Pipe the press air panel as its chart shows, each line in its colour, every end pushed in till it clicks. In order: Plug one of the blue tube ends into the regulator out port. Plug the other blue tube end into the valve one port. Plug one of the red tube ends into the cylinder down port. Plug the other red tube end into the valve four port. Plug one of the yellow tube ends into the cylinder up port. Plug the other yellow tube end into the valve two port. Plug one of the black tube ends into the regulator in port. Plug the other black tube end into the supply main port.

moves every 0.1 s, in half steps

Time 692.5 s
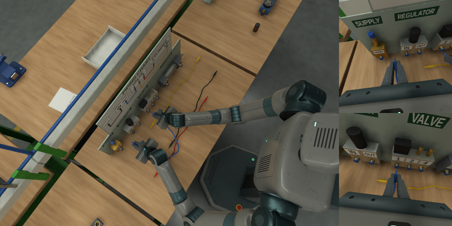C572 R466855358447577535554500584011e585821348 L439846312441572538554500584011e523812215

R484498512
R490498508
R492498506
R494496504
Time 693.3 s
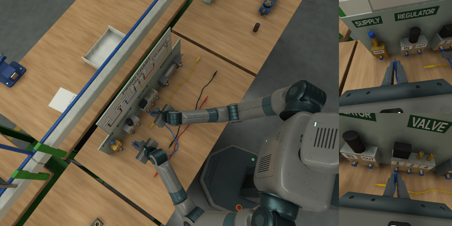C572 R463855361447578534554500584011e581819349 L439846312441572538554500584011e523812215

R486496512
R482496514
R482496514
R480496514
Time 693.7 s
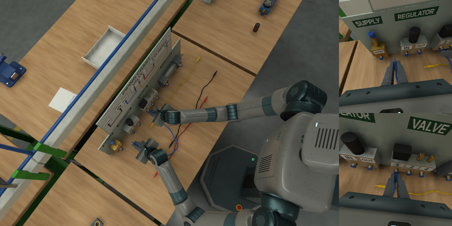C572 R461854362448579534554499584011e579818350 L439846312441572538554500584011e523812215

R478496515
hold
R486496510
R498498504
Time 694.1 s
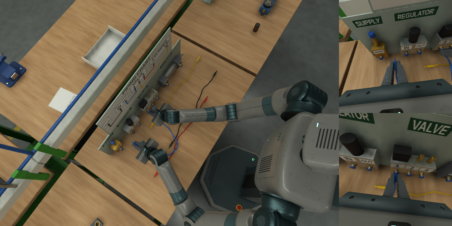C572 R461855362449579534554499584011e578817350 L440846312441572538554500584011e523812216

R508498496
R510498494
hold
hold
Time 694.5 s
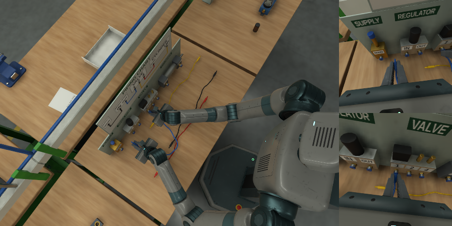C572 R461855362447577535554500584011e580819350 L439847312441572538554500584011e523812216

hold
hold
hold
R506496496500500500519
R504496498
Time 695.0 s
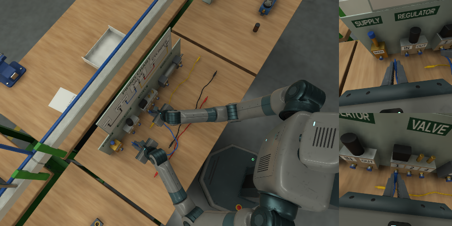C572 R461855362447577535554500584011e580819350 L439846312441572538554500584011e523812215

R504494498
R504492500500500500504
R518478492 L504500504
R536462489 L508500512
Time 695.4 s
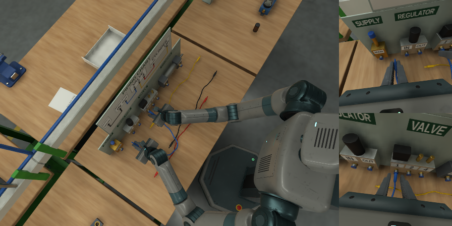C572 R462853361447577535554500584034e580819349 L439846312441572538554500584011e523812215

R560448501 L527502531
R575446524 L547502551
R579458554e553510549 L566504574
R576472576 L572506586
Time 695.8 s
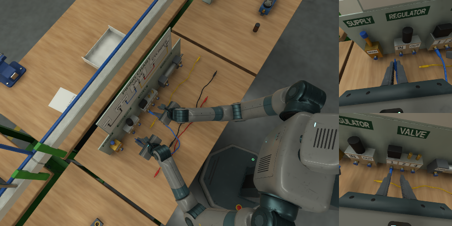C572 R472845363446577535554500584034e588821352 L445847319441572538554500584011e526814221

R572484590 L570514594
R566490590 L556524591e524508575
R552492571 L532532575
R537494547 L507536550
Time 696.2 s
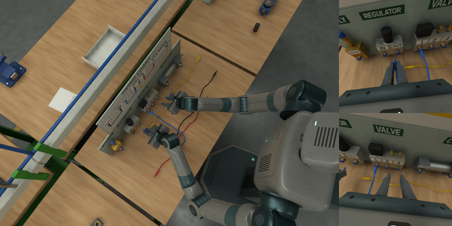C572 R483843378446577535554500584034e598822363 L454851334441572537554501584011e531816233

R519496522 L495526526
L494514508
hold
hold
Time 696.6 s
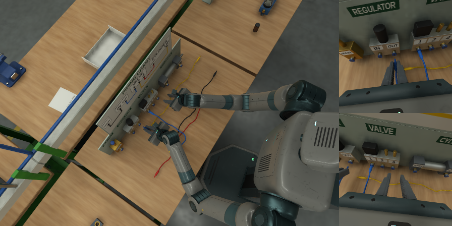C572 R485843381447577535554500584034e600822365 L453854337441572538554500584011e531816236

R502498500
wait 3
L502498498
hold
L496498504
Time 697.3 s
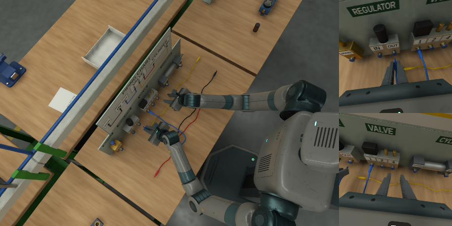C572 R485843381447577535554500584034e600822365 L454854337441572538554500584011e531816236

L488498508
L482498512
L484496510
L488496508
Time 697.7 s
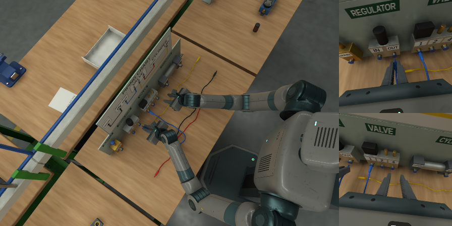C572 R485843381447577535554500584034e600822365 L451855339441572538554500584011e529815238

L492496504
L494498504
L494498502
L492498504
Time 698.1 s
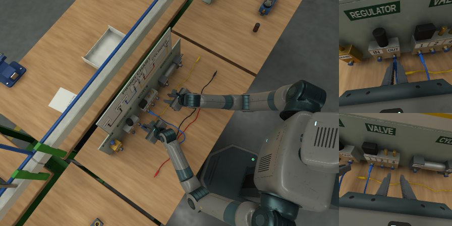C572 R485843381447577535554500584034e600822365 L450854340441572538554500584011e529814239

L492498504
L488496508
L486496508
L484496512
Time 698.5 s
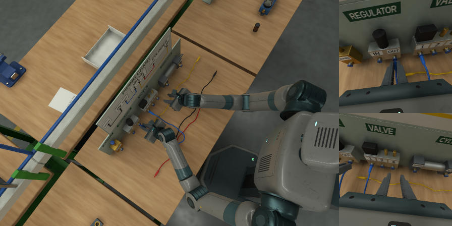C572 R485843381447577535554500584034e600822365 L448854340442572537554500584011e528813240

L482496512
L482496512
L480496512
L480496512
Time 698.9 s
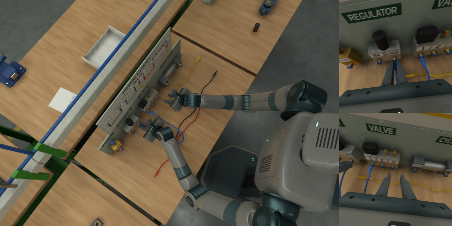C572 R485843381447577535554500584034e600822365 L447854341442573537554500584011e526812242

L488496508
L498496500
L510498494
L512498492
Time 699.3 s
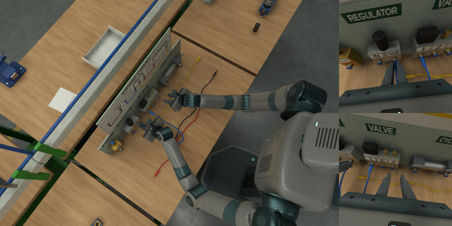C572 R485843381447577535554500584034e600822365 L446854341442572537554500584011e526812242

L514498492
hold
hold
hold
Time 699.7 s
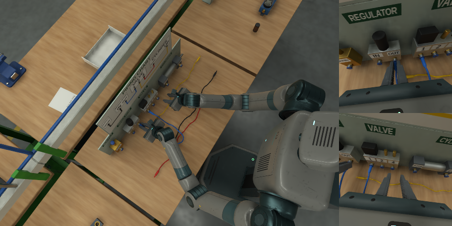C572 R485843381447577535554500584034e600822365 L446855341441571538554500584011e528813241

hold
L508496496500500498519
L506496496
L506494496
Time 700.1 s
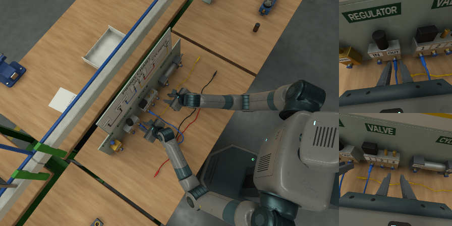C572 R485843381447577535554500584034e600822365 L447854341441571538554500584030e528813241

R504498498500502500500 L502492496498498500504
R516500500500510500500 L516480484498490498500
R534500501500522500500 L535462469500478498500
R558498499500534500500 L553450445500466496500e540524495
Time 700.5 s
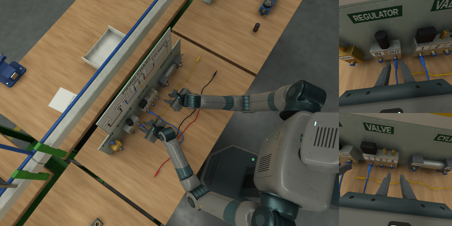C572 R487844381448577537558500581034e601823363 L449852339440572535550500586034e529814241

R578496498500544500500 L562446423500458496500
R592496496500548500500e525518445 L560454405500452496500
R600498496500550500500 L559466391500450496500
R608498497500550500500 L553480381500450496500
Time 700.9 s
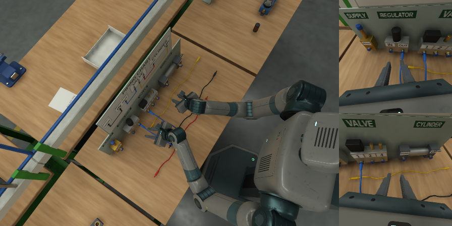C572 R501843381459577548576501564034e606826354 L459844326435573520528498596034e538819239

R612498497500550498500 L551490373498450496500
R616498495500552498500 L551496369498450496500
R616498495500552498500e536512423 L551500367498450496500e557524471
R616502495500552500500e536510397 L549502367498448496500e553520471
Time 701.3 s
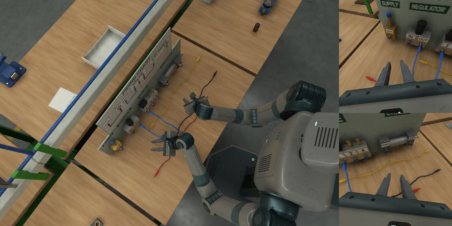C572 R519843380474578557591501540034e612828343 L467843305434575502501498600034e549824234

R614504497502552500500e533506373 L547506369498448496500
R608514499502552498500e523498359 L543516377498448496500
R598528502502550498500e515494376 L535530387498450496500
R582548510502550498500e508494422 L522550404498450496500
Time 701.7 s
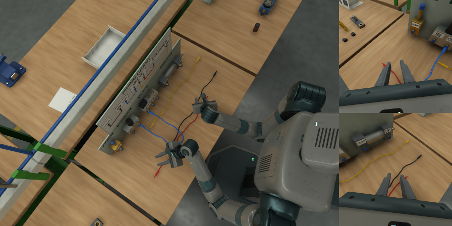C572 R536845380491578562599501513034e617829323 L474845285438577484473498596034e557826230

R564566518502548498500e503496466 L510566424498452496500
R544570521500542498500e494498490 L499570448498458496500
R526564521500534500500e486498496 L495564470498466498500
R512542512500520500500 L494542484
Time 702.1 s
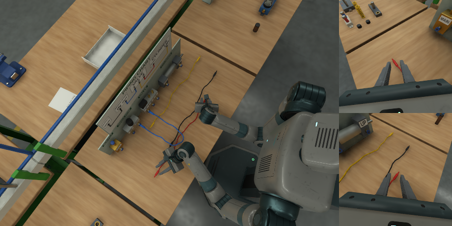C572 R545856383508578562599500488034e618828318 L475856275446578469450500587034e561827232

R506522504500510500500 L498522492500490500500
hold
hold
hold
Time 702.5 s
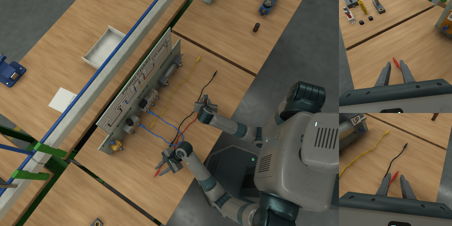C572 R545859384510578562599500484034e617828318 L474859274447578466446500584034e561827233

hold
R504522516 L486520492496502506500
R505542528 L474540485494502512500
R507554534 L470550481492502514500
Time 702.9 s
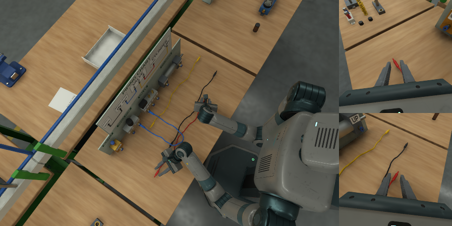C572 R545862385511578562599500484034e617828319 L472862273445576465447500585034e561827232

R507548526 L476546485494502512500
R506532516 L486530490
R504520506 L494520494
L500508498
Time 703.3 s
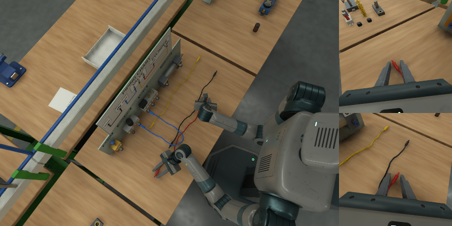C572 R546869389511578562599500484033e619829321 L469868271441572463447500585034e561827230

hold
hold
R502502500500500500483 L502500500500500500483
hold
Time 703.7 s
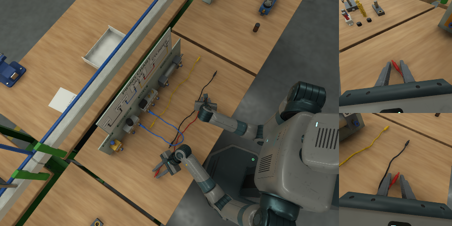C572 R546868389510578562599500484017e619829321 L469868271441572463447500585032e561827230

R502502500
hold
hold
hold
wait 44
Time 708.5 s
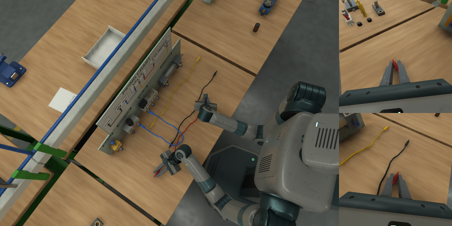C572 R546869389510577562599500484017e619829321 L469868271441572463447500585017e561827230

R500502500500500500492 L500500502500500500492
R500502500500500500492 L500500502500500500492
R502504500498500500494 L500502502500500500492
R502502500498500500495 L500500498500500500495
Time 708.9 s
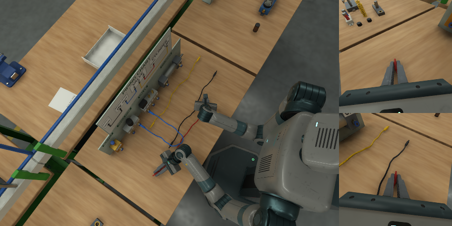C572 R546868389511577562599500483010e619829321 L469868271441572463447500585010e561827230

R502502500498500500495 L500500498500500500495
R502502500500500500500 L500500498500500500495
hold
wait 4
R500474496500492500500e508500508 L504472502500508500500
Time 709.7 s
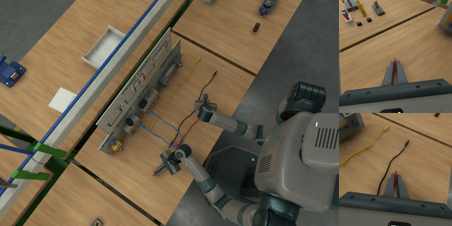C572 R546868389511577562599500483010e619829321 L469868271441572463447500585010e561827230

R496448490500482500500e518502512 L508446506500518500500
R494432488500468500500 L510432510500532500500
R492440486500458500500 L514440512500540500500e495500438
R492458488500452500500 L512456512500546502500e492498426
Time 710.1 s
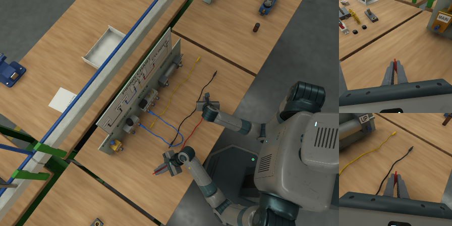C572 R545859387499578563600500501010e623829323 L470859273436572474463500593010e562828224

R488470488500450500500 L510470516500548502500
R486476492500450500500 L508476520500550500500
R482472492500450502500 L509474528500550500500
R478462493500448502500 L511462544500550500500
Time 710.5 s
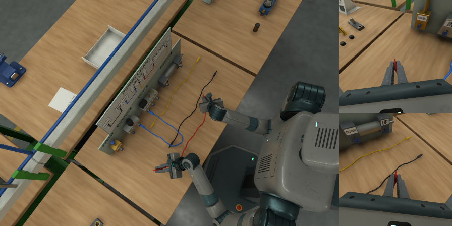C572 R542855386482578560596500529010e633829330 L472855277431572493490500599010e560827212

R472450495500448502500e534496573 L515450560500550500500
R464436501500450500500e510496582 L518434584500548500500
R454428507500454500500e486496586 L519426606500544500500
R442434515500460500500e466496581 L517432628500540500500
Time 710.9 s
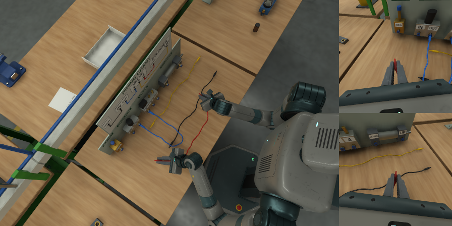C572 R536845386465577553584500555010e637828342 L474844291431572511516500599010e554825209

R432450520500464500500e454494579 L513448640502536500500
R423470526500468500500 L509470646500532500500
R419488528500470500500 L505488648502528500500e458486591
R417500530500474502500 L502498650502526500500e462484595
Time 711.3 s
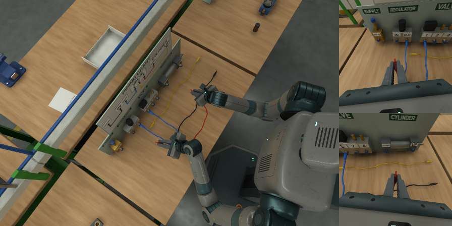C572 R523840390457578546572500569010e629827354 L475840315434572523533501594010e547824224

R417508530500476502500 L500506650502526500500e464480593
R415514532500476502500 L498510650502524500500e468476595
R413520534500476502500 L493514648502524500500e468472595
R409536538500476502500 L483520642502524500500e464468591
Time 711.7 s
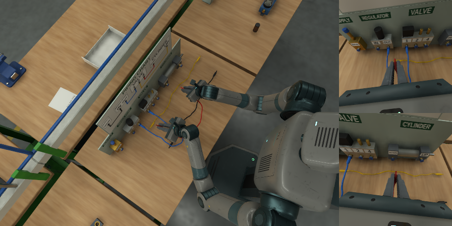C572 R509843396451577540562500578010e621825363 L474842340438572532546501589010e541820239

R407554540500478502500 L469524627500522500500e460464583
R421562536500482500500 L464524595502516500500
R441558527 L465520559502512500500
R468538515 L475512527
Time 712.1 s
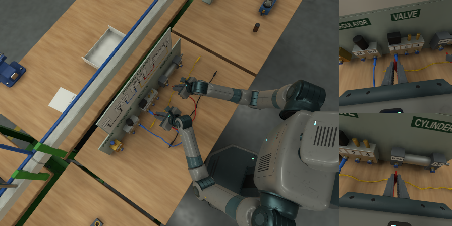C572 R496853402447578535555500584010e614823369 L469846356441572537554500584010e536815251

R488518504500498502500
hold
hold
hold
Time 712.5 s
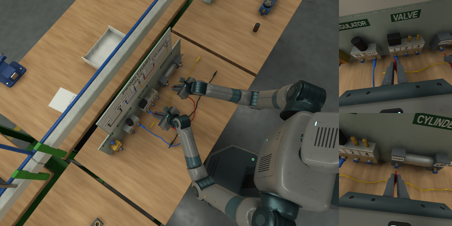C572 R495855402446577534554500584010e613823369 L468846356441571538555500584010e535814252

hold
hold
hold
R500496494
L502498496
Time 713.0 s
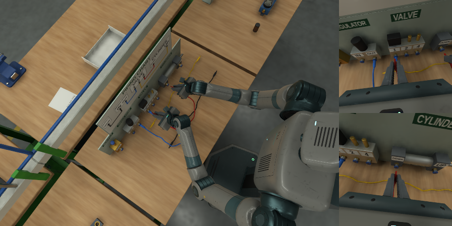C572 R495855403446577534554500584010e613823369 L468846357441571538555500584010e535814252

hold
L500498496
hold
hold
R492496504
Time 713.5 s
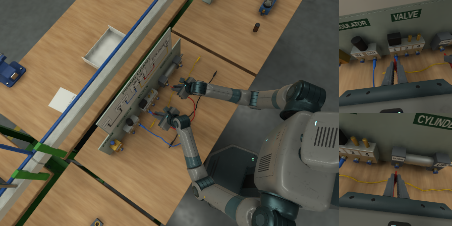C572 R495855402446577534554500584010e613823369 L467846356441571538555500584010e535814252

R484496508
R482496510
R486498508
R490498506
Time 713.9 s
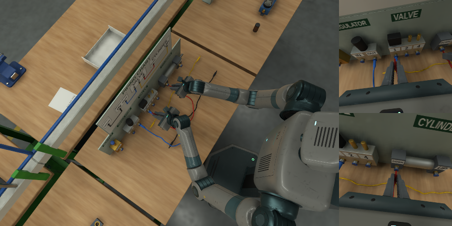C572 R492855404447577534554500584010e611822370 L467847356441571538555500584010e535814252

R492496504
R492496502
R494496502
R492498502
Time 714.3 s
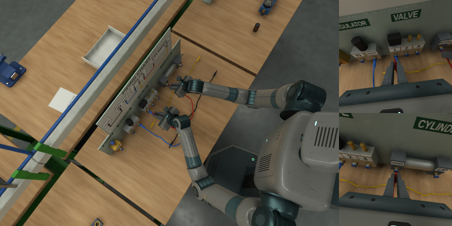C572 R491855405447577534554500584010e609822370 L468846356441571538555500584010e535814252

R490498504
R486496508
R482496510
R480496510
